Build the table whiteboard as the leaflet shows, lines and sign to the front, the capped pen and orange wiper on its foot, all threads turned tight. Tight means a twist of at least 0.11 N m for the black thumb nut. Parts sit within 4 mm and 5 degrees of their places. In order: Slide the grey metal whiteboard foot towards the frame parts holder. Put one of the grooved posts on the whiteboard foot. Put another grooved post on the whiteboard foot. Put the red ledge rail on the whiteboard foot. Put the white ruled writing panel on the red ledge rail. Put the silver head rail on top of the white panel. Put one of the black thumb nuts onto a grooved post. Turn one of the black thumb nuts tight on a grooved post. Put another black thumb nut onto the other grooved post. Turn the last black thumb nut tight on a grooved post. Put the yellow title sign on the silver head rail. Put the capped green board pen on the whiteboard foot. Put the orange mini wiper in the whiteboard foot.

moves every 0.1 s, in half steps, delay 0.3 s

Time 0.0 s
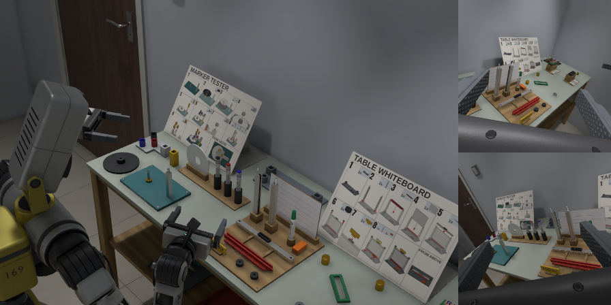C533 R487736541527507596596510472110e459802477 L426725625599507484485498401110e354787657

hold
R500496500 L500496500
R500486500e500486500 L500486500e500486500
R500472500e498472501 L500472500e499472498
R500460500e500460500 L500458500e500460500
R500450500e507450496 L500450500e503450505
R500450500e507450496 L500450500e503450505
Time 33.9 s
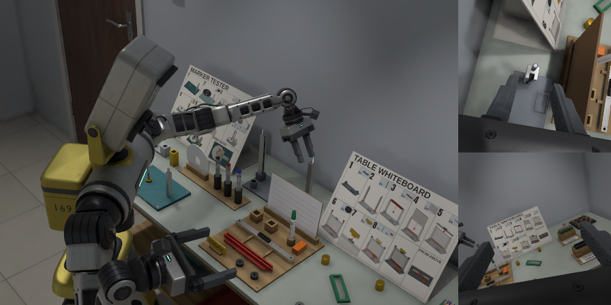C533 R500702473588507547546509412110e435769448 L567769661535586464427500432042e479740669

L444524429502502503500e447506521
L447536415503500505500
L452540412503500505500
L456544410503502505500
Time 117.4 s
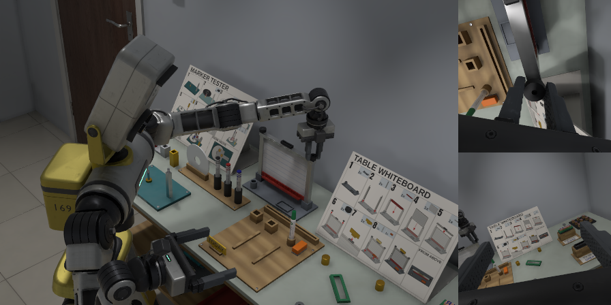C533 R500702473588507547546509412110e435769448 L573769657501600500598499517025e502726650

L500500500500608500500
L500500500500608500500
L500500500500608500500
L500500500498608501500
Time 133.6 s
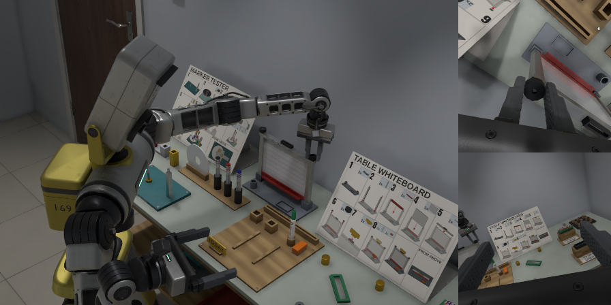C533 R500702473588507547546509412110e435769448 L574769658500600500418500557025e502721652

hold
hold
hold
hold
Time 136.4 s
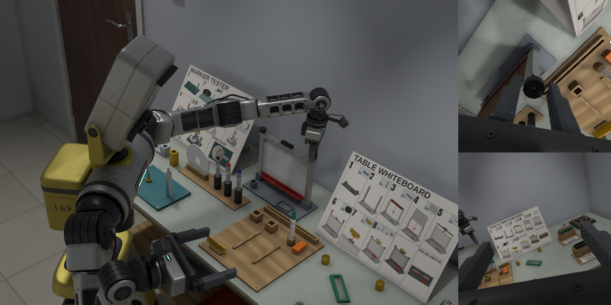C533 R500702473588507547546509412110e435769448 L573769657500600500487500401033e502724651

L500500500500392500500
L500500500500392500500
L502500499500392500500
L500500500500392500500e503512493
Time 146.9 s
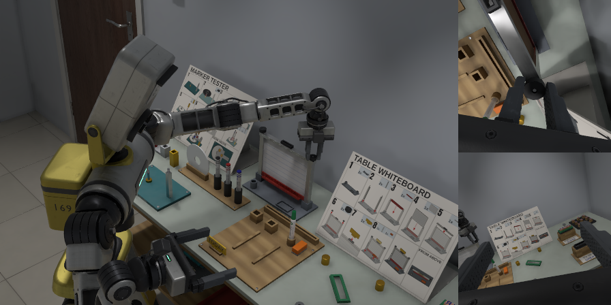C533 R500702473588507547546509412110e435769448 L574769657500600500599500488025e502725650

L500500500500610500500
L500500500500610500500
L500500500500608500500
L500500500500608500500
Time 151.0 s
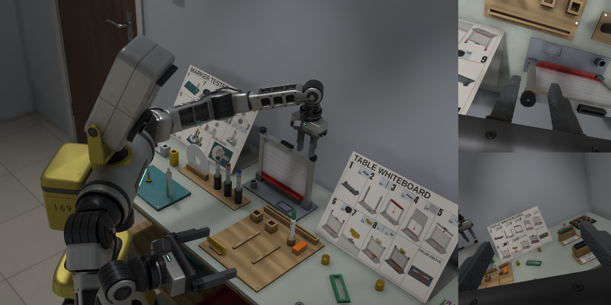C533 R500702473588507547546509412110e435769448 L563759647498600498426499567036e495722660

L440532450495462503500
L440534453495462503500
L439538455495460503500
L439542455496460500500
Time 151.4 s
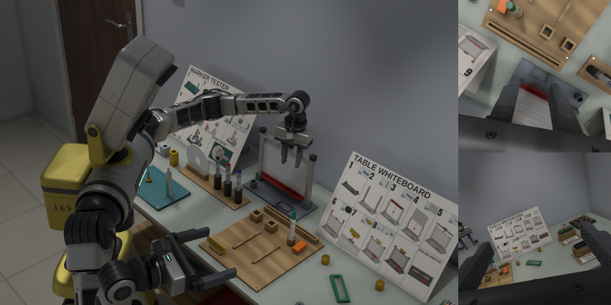C533 R500702473588507547546510412110e435769448 L550764636497600495410500543036e487727667

L441542454496462500500
L440542457496462500500
L441544459496462500500
L440546460496462500500
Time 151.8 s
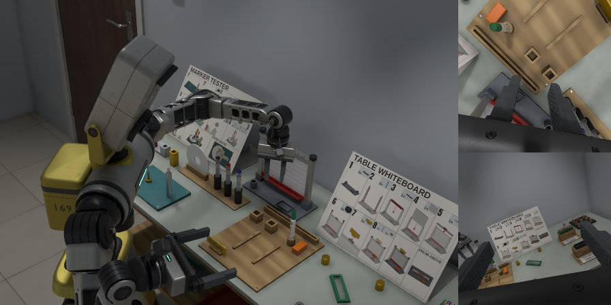C533 R500702473588507547546509412110e435769448 L537773627499600492401500516036e479729672

L441548462496462500500
L439548463496462500500
L440548464496462500500
L440546464496462500500
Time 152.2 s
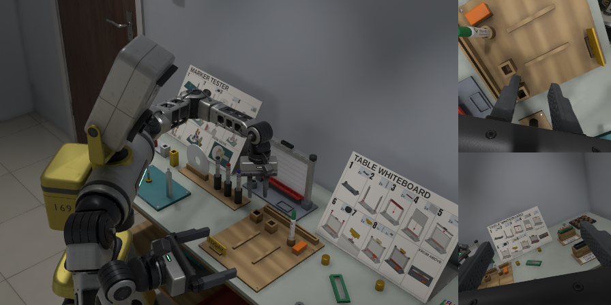C533 R500702473588507547546509412110e435769448 L524783618502599489401500488036e472730676

L438546465494460499500
L438544465496460498500
L438542468497462499500
L440538472497464499500
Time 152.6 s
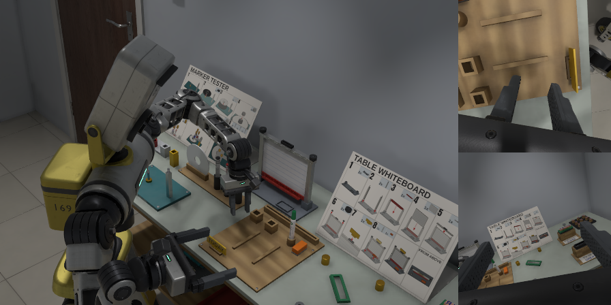C533 R500702473588507547546509412110e435769448 L512792611505599487407500463036e469731677

L447530476496468498500
L459520483497476499500
L478508490500488500500
L493502497500496500500
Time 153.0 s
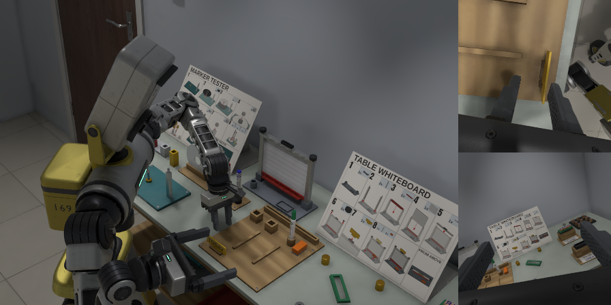C533 R500702473588507547546509412110e435769448 L497801604510599487422500437036e465735677

hold
hold
L503524498502500499490
L505546497
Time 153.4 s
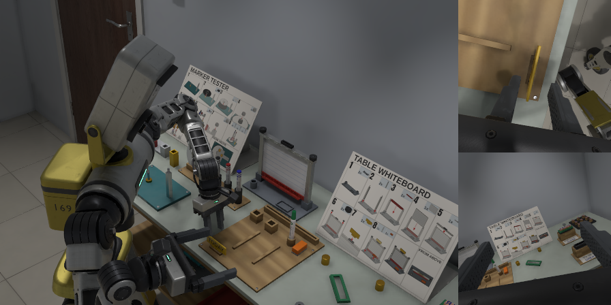C533 R500702473588507547546509412110e435769448 L495802603511598487426500433036e465736677

L506554494
L506552494
L506544494
L505532497
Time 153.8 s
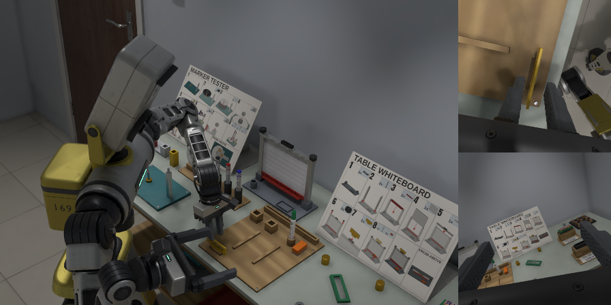C533 R500702473588507547546510412110e435769448 L495810602512599488426500433026e465740675

L502516499
hold
hold
L500500500500500500474
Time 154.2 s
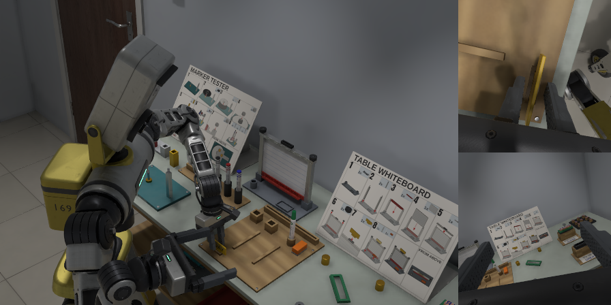C533 R500702473588507547546509412110e435769448 L496818601512599488426500433026e466744674

hold
hold
hold
L500496500
L499482498e507488503
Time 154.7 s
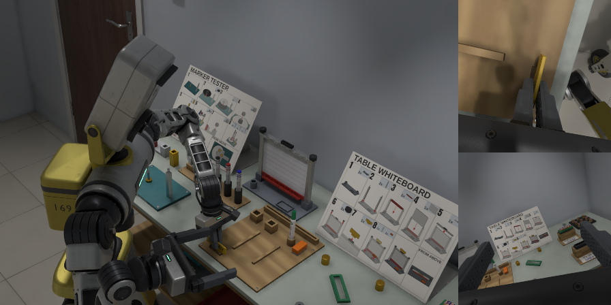C533 R500702473588507547546509412110e435769448 L496818601512599488426500433003e466744674

L503466501
L516464511
L532470525
L551468541
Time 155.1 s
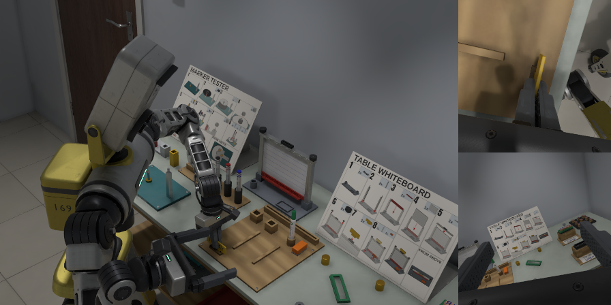C533 R500702473588507547546510412110e435769448 L496815601512598488426501433003e467742674

L564462554
L569456561
L568452564
L566450565
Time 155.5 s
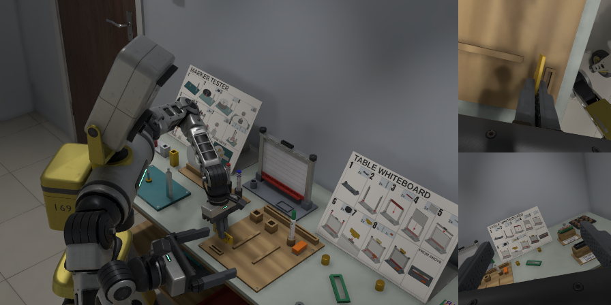C533 R500702473588507547546510412110e435769448 L505807608512599488426500433003e466735677

L564450564502498499500
L562448565
L558446567
L556444567
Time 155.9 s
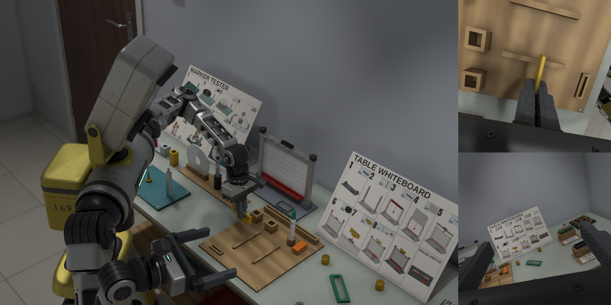C533 R500702473588507547546509412110e435769448 L519797621512599488426500433003e464727679

L553442566
L550440568500500500500
L546440570
L544442571
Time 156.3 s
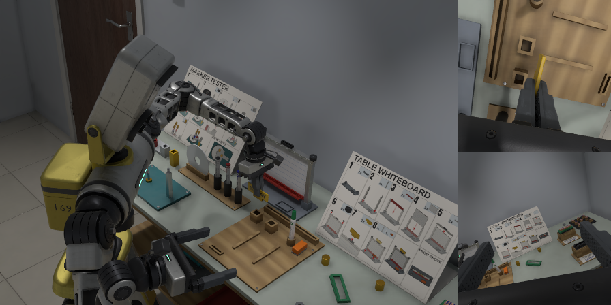C533 R500702473588507547546509412110e435769448 L532785636512599488427501432003e464724680

L543442572
L540444576
L538446580
L536456584
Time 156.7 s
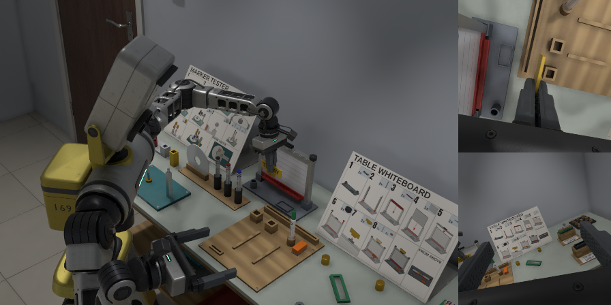C533 R500702473588507547546509412110e435769448 L542772651512598487426500432003e467724679

L536468584
L531488573
L525504555
L515508531
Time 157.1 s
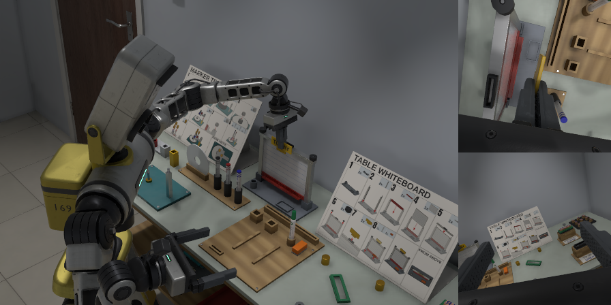C533 R500702473588507547546509412110e435769448 L550761669512598487426500432003e475724676

hold
hold
hold
L502506499
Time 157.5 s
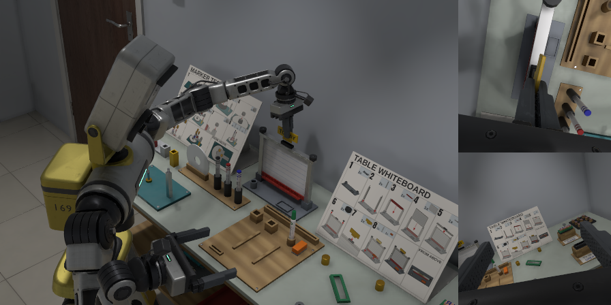C533 R500702473588507547546509412110e435769448 L555761678512598487426500432003e479724673

L502508496498498501500
L501508497
L500506500
L500506500
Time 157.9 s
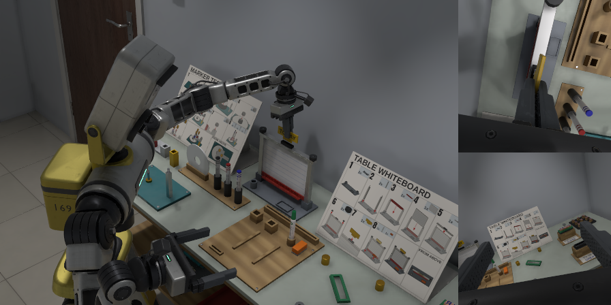C533 R500702473588507547546509412110e435769448 L555762678512599488427501432003e479724673

L500510500
L500514500
L500516500
hold
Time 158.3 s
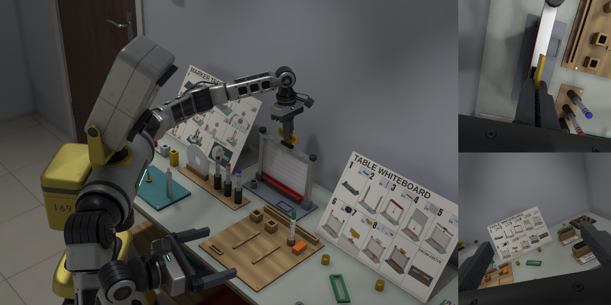C533 R500702473588507547546509412110e435769448 L555763678512598487427500432003e479724673

L500504500
hold
hold
L500500500500500500510
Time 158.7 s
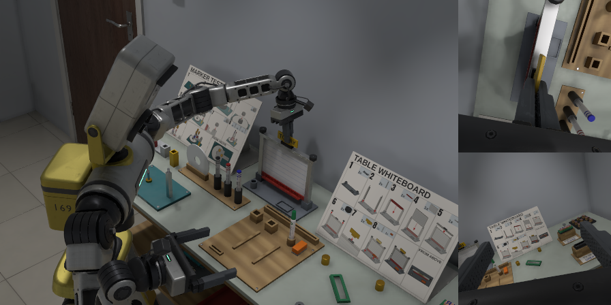C533 R500702473588507547546509412110e435769448 L555766678512599487427500432003e479725673

L500500500500500500505
L500498500
L500486500
L500468500
L500454500
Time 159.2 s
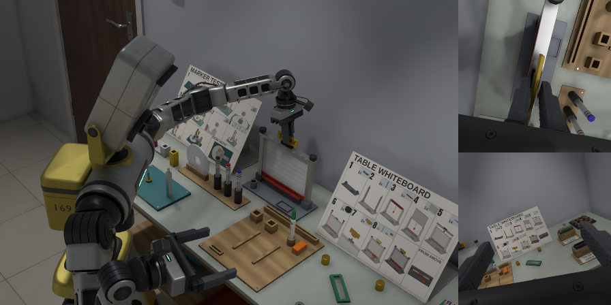C533 R500702473588507547546509412110e435769448 L555766678512599487427500432013e478725673

L500448500
L500466500
L500488500
hold
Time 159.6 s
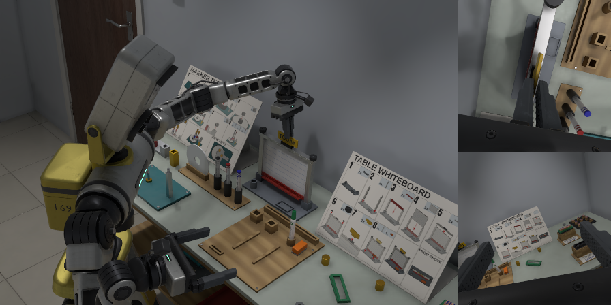C533 R500702473588507547546509412110e435769448 L555760678512598487427500432006e479723673

hold
L499494479498492497531
L497488454495482496500
L494490433493474493500
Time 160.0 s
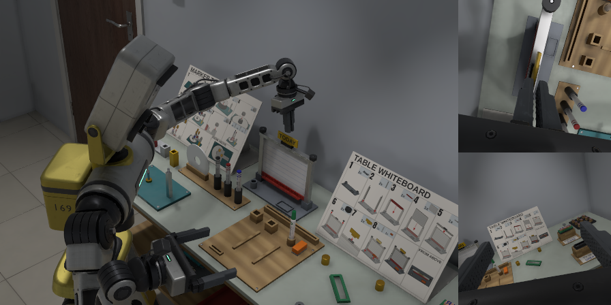C533 R500702473588507547546509412110e435769448 L555755678512599487427500432006e480722672

L492494415492470491500
L489504408492468491500
L488512406494466490500
L487520407493466488500
